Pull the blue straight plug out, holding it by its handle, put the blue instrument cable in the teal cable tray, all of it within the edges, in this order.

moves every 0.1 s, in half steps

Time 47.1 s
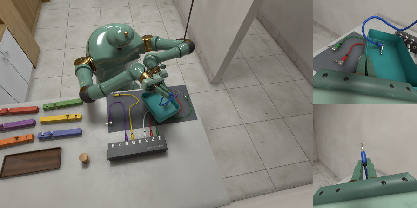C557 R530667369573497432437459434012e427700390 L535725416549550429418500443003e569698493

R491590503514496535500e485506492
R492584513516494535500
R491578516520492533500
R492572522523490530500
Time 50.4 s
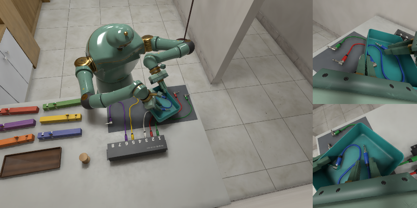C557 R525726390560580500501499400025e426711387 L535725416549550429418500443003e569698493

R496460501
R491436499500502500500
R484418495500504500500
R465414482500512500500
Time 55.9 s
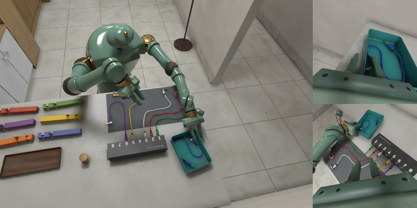C557 R498685372556580478464500407025e411685392 L580736346533550420408500462036e543717459

L492484515
L489472529e550490536
L483460544
L476454554
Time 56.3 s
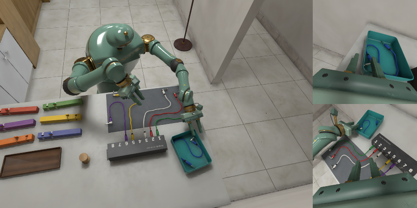C557 R498685373556580478464500407025e411685392 L577730352533550420408500462036e552716466

L468460555503502501500
L460472549505502503500
L448492539
L439510525505500503500
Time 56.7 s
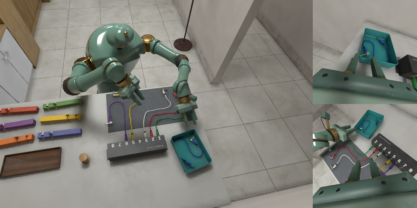C557 R498685373556580478464500407025e411685391 L568726361532552421407500462036e561714474

L438530504507500502500
L441542488
L451540485503500501500
L462530487
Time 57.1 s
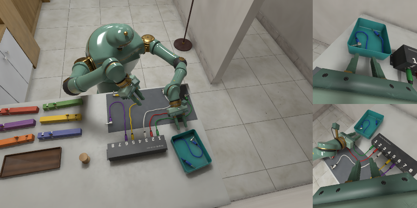C557 R498685372556580478464500407025e411685392 L557734359532554422407500462036e558717471

L478518491
L495506491
L504500486e491492492
L507498483
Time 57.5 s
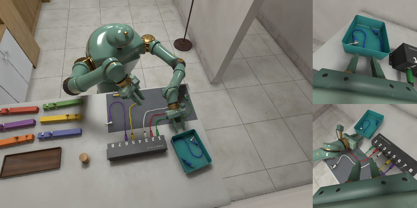C557 R498685373556580478464500407025e411685392 L556736356532554422407500462036e556717469

L510498480
L509500476
L509500472496500499500
L511498465493500498500
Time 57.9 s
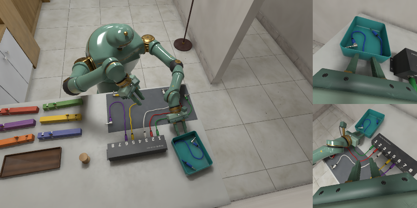C557 R498685373556580478464500407025e411685392 L558736351532553422407500462036e551717465

L515498463493500498500
L513498464493500498500
L513498464493500498500
L511498465494500496500
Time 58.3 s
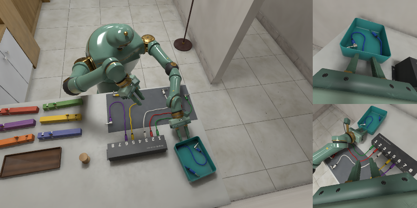C557 R498685373556580478464500407025e411685392 L561736342532550419407500463036e544718460

L509496472495500497500
L506496481495500497500
hold
hold
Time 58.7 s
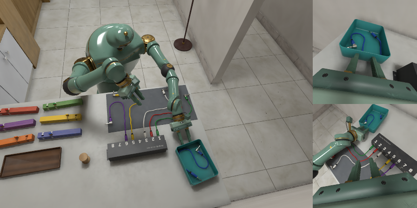C557 R498685373556580478464500407025e411685392 L562736339533547418407500463036e537718456

hold
L501496497
L501496496
hold
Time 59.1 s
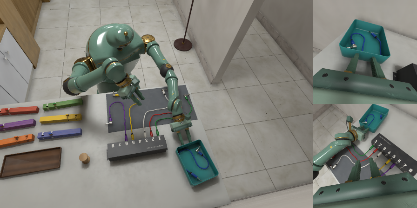C557 R498685372556580478464500407025e411685392 L562736338533547418407500463036e535717455

hold
L501498502
hold
hold
L500498500
